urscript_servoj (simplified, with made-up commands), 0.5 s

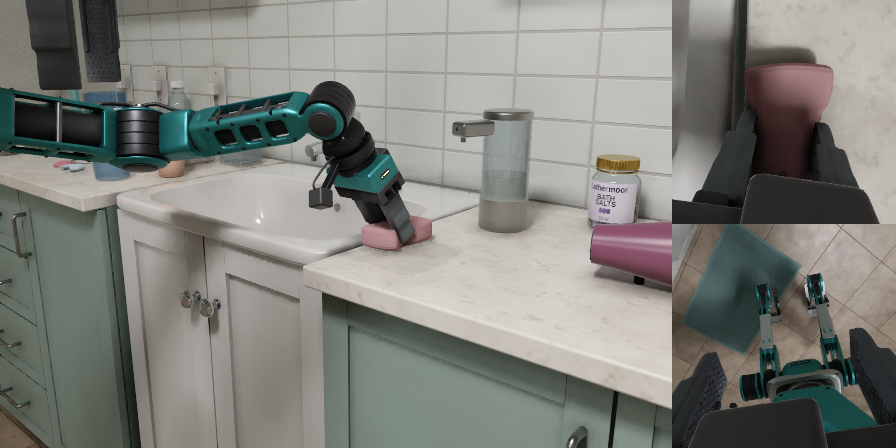R joints 131 14 -91 91 -50 98 -101, 346 0 1126, 0 0 -100, 0 -100 0, 94. L joints 70 41 -59 71 44 -82 60, 644 371 883, 44 28 -85, 60 -80 5, 40. Torso joints 119. Camera 536 -560 1145, 3 96 -26, 100 -3 -1
right: servoj([2.2790, 0.2484, -1.5859, 1.5855, -0.8774, 1.7098, -1.7582])
right: rq_move(0)
left: servoj([1.2165, 0.7186, -1.0307, 1.2339, 0.7677, -1.4347, 1.0529])
left: rq_move(146)
set_torso([0.119])

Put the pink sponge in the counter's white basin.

right: servoj([2.2788, 0.2456, -1.5864, 1.5823, -0.8777, 1.7107, -1.7590])
left: servoj([1.2125, 0.7204, -1.0341, 1.2300, 0.7693, -1.4399, 1.0502])
left: rq_move(152)
